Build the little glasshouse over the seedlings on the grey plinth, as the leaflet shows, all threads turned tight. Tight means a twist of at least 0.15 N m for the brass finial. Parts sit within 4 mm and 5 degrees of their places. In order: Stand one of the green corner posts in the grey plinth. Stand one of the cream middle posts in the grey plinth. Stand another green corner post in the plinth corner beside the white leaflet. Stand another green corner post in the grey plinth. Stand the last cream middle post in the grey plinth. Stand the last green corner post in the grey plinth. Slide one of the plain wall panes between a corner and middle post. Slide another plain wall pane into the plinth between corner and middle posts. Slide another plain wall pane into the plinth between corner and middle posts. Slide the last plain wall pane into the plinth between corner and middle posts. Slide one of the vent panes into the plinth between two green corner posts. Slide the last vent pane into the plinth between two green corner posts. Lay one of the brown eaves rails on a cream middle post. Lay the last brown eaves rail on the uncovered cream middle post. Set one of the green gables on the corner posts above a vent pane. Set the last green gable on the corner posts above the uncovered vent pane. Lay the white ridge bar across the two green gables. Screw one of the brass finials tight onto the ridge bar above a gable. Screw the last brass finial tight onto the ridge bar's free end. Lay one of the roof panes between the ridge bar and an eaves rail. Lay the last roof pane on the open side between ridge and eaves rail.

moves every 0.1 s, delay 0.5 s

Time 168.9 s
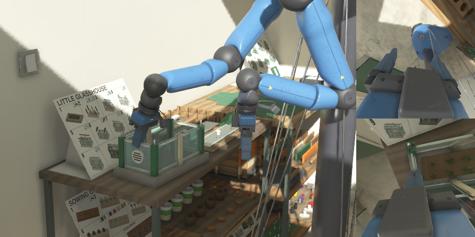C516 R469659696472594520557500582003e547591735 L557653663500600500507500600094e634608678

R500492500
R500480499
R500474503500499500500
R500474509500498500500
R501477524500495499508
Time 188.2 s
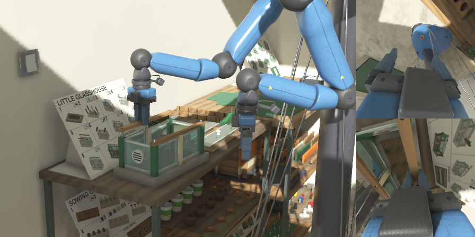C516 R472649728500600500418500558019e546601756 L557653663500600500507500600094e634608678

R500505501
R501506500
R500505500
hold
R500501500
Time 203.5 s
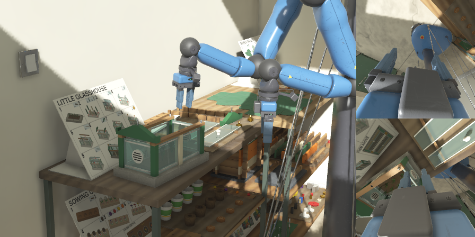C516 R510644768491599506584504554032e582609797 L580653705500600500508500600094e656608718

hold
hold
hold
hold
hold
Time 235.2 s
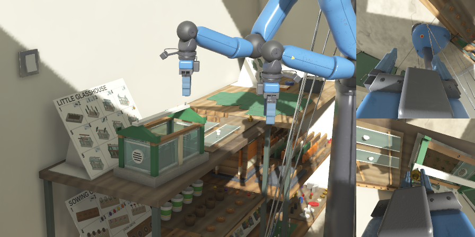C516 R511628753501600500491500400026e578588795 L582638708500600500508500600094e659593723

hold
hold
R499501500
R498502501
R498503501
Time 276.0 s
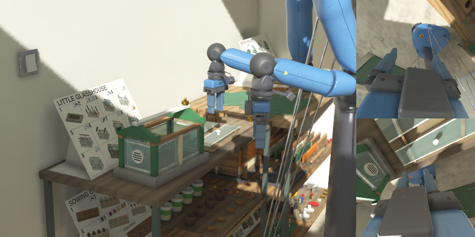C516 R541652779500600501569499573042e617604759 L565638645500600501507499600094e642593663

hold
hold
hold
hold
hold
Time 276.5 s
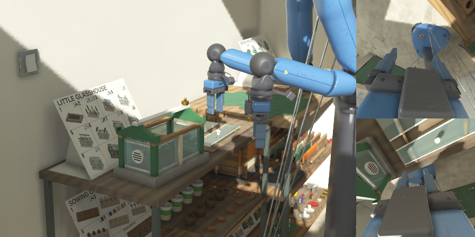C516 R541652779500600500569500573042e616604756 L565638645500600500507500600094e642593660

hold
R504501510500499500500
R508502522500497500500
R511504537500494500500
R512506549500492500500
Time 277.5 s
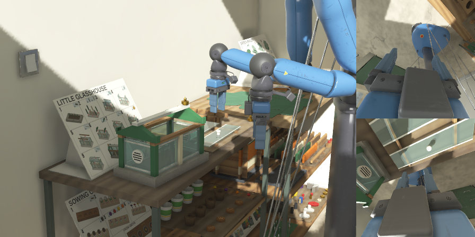C516 R544653790500600500564500577042e615604754 L564638644500600500507500600094e642593660

R524509554501485499500
R526510553501484500500
R528511551501484500500
R531511549501485499500
R534511548501486499500
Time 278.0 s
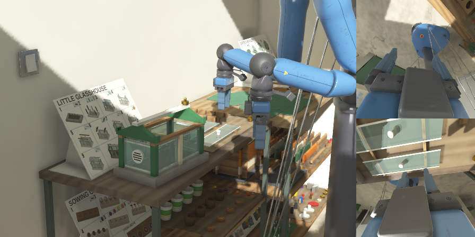C516 R553658821499600499543501590042e605605759 L564638645500600500507500600094e642593660

R536512545501488500500
R538513541501489500500
R535514534501491499500
R530514526500494499500
R518515515500497500500
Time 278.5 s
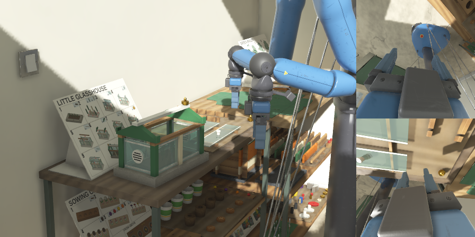C516 R569664849500600499515501599042e599604773 L564638645500600500507500600094e642593660

R507515505501498500500
R501510500
hold
hold
hold
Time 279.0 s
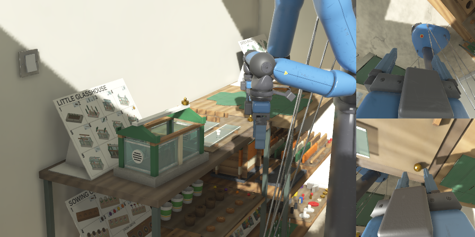C516 R587673868499600499499501600042e600599791 L565638645500600500507500600094e642593660

R500507501
R500515501500501500500
R500518501
R500518500
R500514500
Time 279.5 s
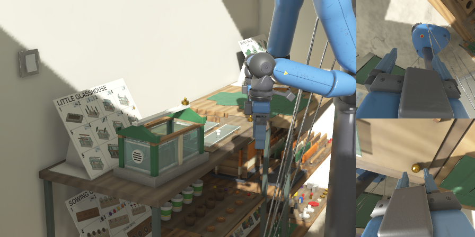C516 R588676868500600500498500600042e600599791 L564638644500600500507500600094e642593660

R500508500
R500504500
hold
hold
R500499499500500500460
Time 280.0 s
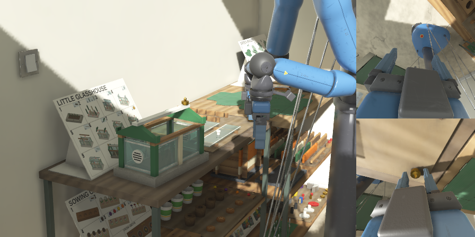C516 R588684868500600500499500600042e600598794 L564638645500600500507500600094e642593660

R500499499500500500460
R500500500500500500460
hold
R500500500500500500473
hold
R500499500
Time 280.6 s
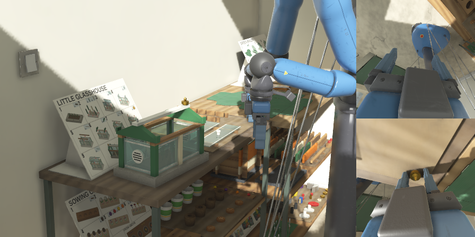C516 R588686868500600500499500600042e600597795 L564638645500600500507500600094e642593660

R500495500
R500490500
R500486500
R501484499
R500487500
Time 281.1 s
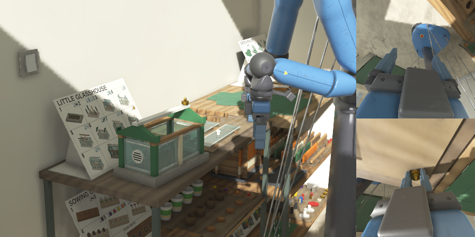C516 R588686868500600500499500600026e600597795 L564638645500600500507500600094e642593660

R500492500
hold
hold
hold
hold
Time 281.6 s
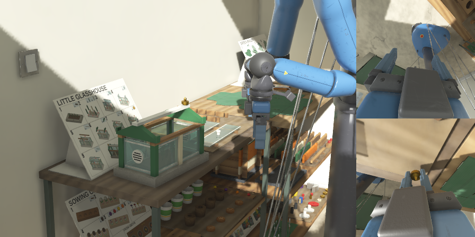C516 R588679868500600500499500600026e600598792 L564638645500600500507500600094e642593660

R491494495500497500500
R480488489500494500500
R467485480500491500500
R457485471500487500500
R453485465500484500500
R453485462499481500500
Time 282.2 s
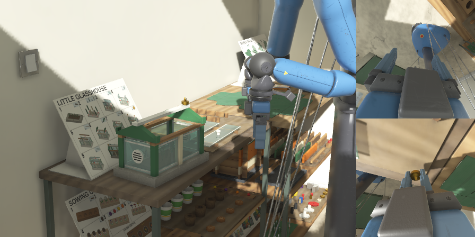C516 R587678868500600500498500600026e600599792 L564638645500600500507500600094e642593660

R455485461499479500500
R456485460499478501500
R457485459499476501500
R457484458499474501500
R458484456499473500500
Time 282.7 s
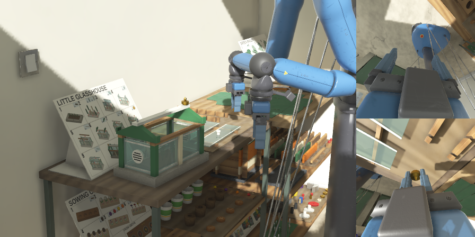C516 R566670854501600501475500597026e597602781 L564638645500600500507500600094e642593660

R459484455500472500500
R460484454500471501500
R462483454499470501500
R463483453499470500500
R463483453499469500500
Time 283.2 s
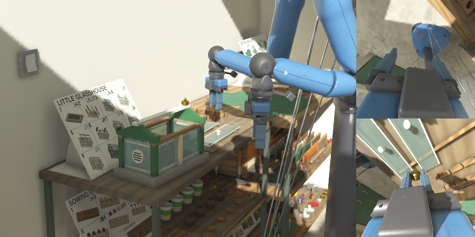C516 R543661831500600500435500576026e595604771 L564638645500600500507500600094e642593660

R463483452499469500500
R464483451499469500500
R465483450499468500500
R467483450499468501500
R468483449499469501500
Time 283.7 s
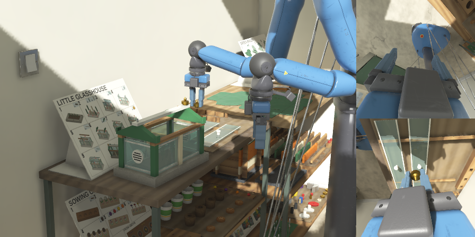C516 R521652805500600501404500530026e592604767 L564638645500600500507500600094e642593660

R468483448499470500500
R469483448499471500500
R471484447499471500500
R472485446500472500500
R473485446500473501500
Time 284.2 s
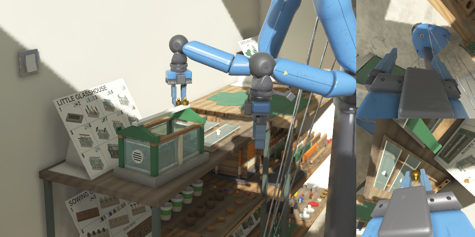C516 R501642775500600500406500465026e578601763 L564638645500600500507500600094e642593660

R475485445499474501500
R477485444499476500500
R478487443499478500500
R480488443499479501500
R482490442500481501500
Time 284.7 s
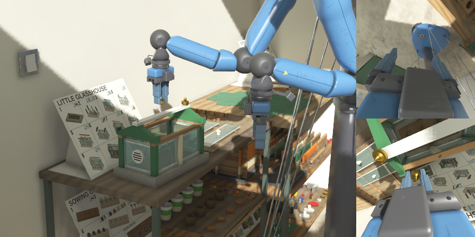C516 R487635748501600500434501425026e565596756 L564638645500600500507500600094e642593660

R485493443500484500500
R490498449499487500500
R494503459499491501500
R497509476499495501500
R499512492
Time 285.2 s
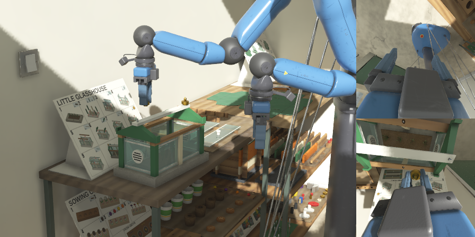C516 R475628717500600500473500404026e551585743 L564638645500600500507500600094e642593660

R500509500500500500500
R500503501500500500500
hold
hold
R500500500
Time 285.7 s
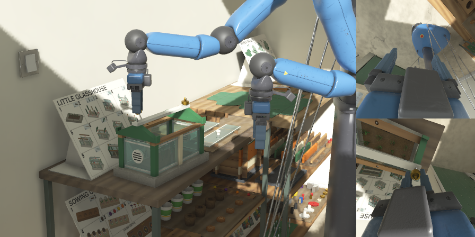C516 R471630695500600500491500400026e543573730 L564638644500600500507500600094e642593660

R500502500
R499504501501500500500
R499505501
R500505500
R500505500
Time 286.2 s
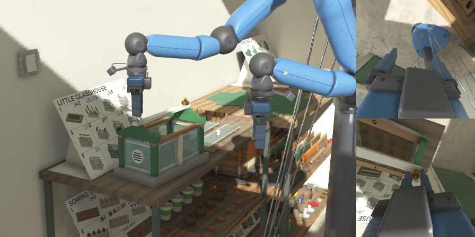C516 R471631695500600499491500400026e543573729 L564638645500600500507500600094e642593660

R501505500
R500504500
R500505500
R500500500
hold
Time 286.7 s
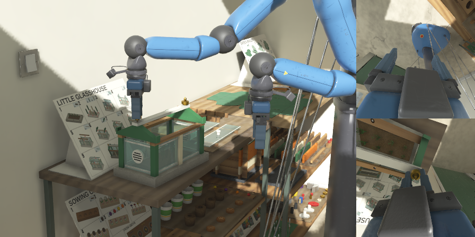C516 R470634696500600500491500400026e542573729 L564638645500600500507500600094e642593660

hold
hold
hold
hold
R500500500500522500500
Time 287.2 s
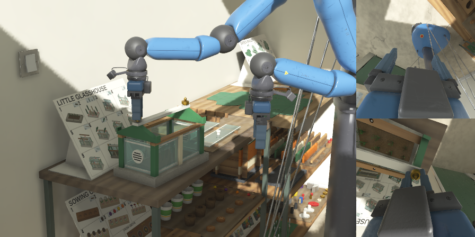C516 R471635696500600500491500400026e542573729 L565638645500600500507500600094e642593660

R500500500500544500500
R500500500500551500500
R500500500500551500500
R500500500500551501500
R500500500500551501500
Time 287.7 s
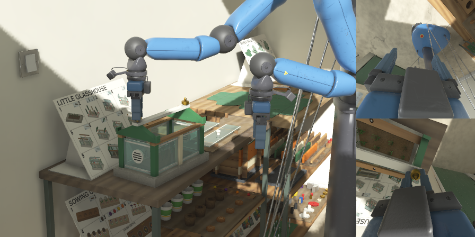C516 R470635695500600500487500401026e542573729 L565638645500600500507500600094e642593660

R500500500500551500500
R500500500500552500500
R500500499500552500500
R500500499500551500500
R500500500500551500500
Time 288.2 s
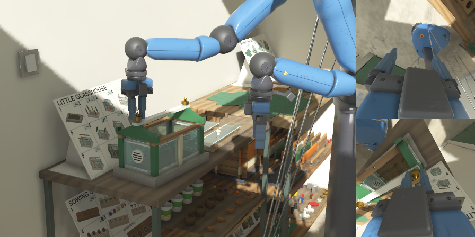C516 R470635695500600500411500455026e543573729 L564638645500600500507500600094e642593660

R500500500500552500500
R500500500500552500500
R500500500500551500500
R500500500500551500500
R500500500500551501500
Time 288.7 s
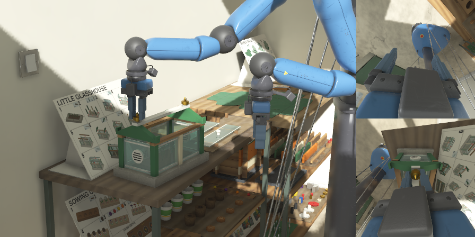C516 R470635695500600500413500549026e543573729 L564638645500600500507500600094e642593660

R500500500500552501500
R500500500500552500500
R499500500500551500500
R499500500500551500500
R500500500500551500500
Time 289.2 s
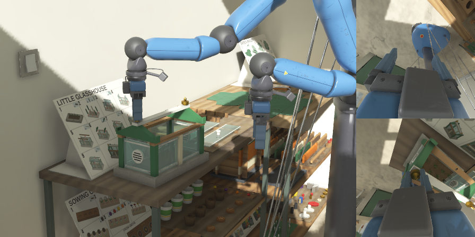C516 R470635695500600500493500600026e543573729 L564638645500600500507500600094e642593660

R500500500500552500500
R500500500500552500500
R500500501500551500500
R500500501500551500500
R500500500500551500500
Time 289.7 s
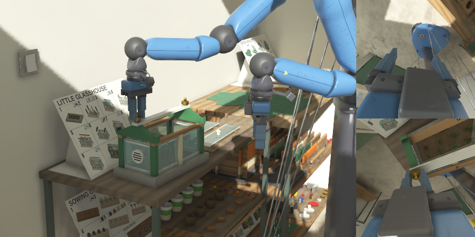C516 R470635695500600500579500561026e542573729 L564638645500600500507500600094e642593660

R500500500500552500500
R500501500500548500510
R500501500500530500500
hold
hold
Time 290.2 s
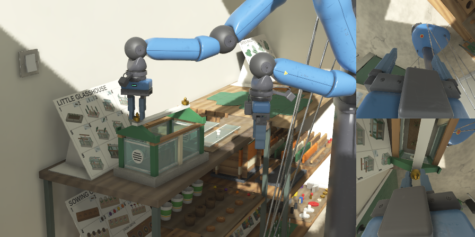C516 R470635695500600500595500468026e543573729 L564638645500600500507500600094e642593660

R500500500
hold
R501499500500496500500
R501499500500478500500
R500500500500459500500
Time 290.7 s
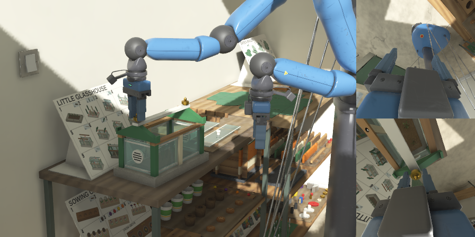C516 R470635695500600500563500422036e542573729 L564638645500600500507500600094e642593660

R500500500500450500500
R500500500500448500500
R500500500500448500500
R500500500500448500500
R500499500500448500500
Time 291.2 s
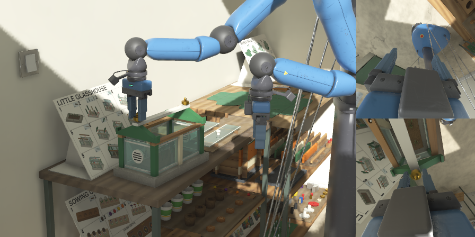C516 R470635695500600500579500439036e543573729 L564638645500600500507500600094e642593660

R500499500500448500500
R500500500500448500500
R500500500500448500500
R500500500500448499500
R500500500500448499500
